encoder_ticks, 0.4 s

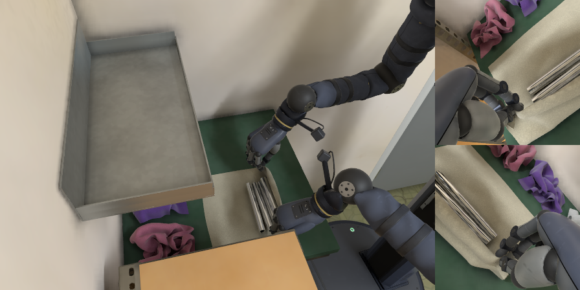R joints -11 14 -4 113 14 -64 -1, 430 -220 58, -1 0 -100, 98 19 -1, 0, tips 15 48 121, 23 55 125, 3 55 125, -12 52 121, -28 54 109. L joints 29 17 -70 99 1 -75 63, 452 -15 64, -1 0 -100, -99 16 1, 0, tips 17 -54 119, 29 -54 125, 5 -52 124, -12 -50 122, -28 -52 109. Torso joints 917. Camera 713 286 818, -18 -62 -76, -96 28 -1
1921,2204,1997,3334,2206,1321,2031,0,15,48,121,23,55,125,3,55,125,-12,52,121,-28,54,109,2378,2240,1252,3171,2056,1193,2770,0,17,-54,119,29,-54,125,5,-52,124,-12,-50,122,-28,-52,109,917

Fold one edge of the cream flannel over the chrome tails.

1935,2208,1997,3319,2214,1328,2024,0,19,71,108,20,39,118,4,48,121,-12,52,121,-27,54,109,2385,2226,1254,3151,2055,1191,2767,0,19,-70,109,20,-37,117,5,-47,121,-12,-50,122,-28,-52,109,917
